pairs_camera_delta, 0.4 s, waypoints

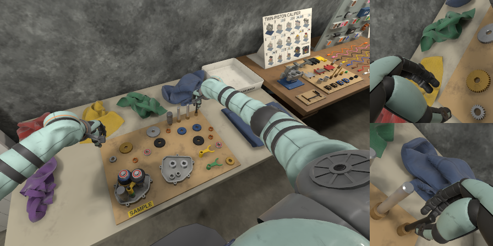R 59 -88 893, -1 67 75, -36 -70 62, 13, tips 13 26 105, 20 52 106, 5 52 106. L -301 59 645, -2 66 75, 9 75 -66, 33, tips 13 -17 104, 20 -62 106, 6 -62 105. Base. Camera 688, 1 -66 -75

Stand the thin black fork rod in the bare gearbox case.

R: position x=+0 y=+19 z=+21 rotation rx=+0.4 ry=+0.1 rz=-0.1 grip=-13 thumb thumb_x=+0 thumb_y=+6 thumb_z=+0 index index_x=+0 index_y=-10 index_z=+0 middle middle_x=+0 middle_y=-10 middle_z=+0 | L: position x=+0 y=+0 z=+0 rotation rx=+0.3 ry=-0.3 rz=-0.4 grip=+1 thumb thumb_x=+0 thumb_y=+1 thumb_z=+0 index index_x=+0 index_y=+0 index_z=+0 middle middle_x=+0 middle_y=+0 middle_z=+0 | base forward=+0 left=+0 turn_left=+0.0
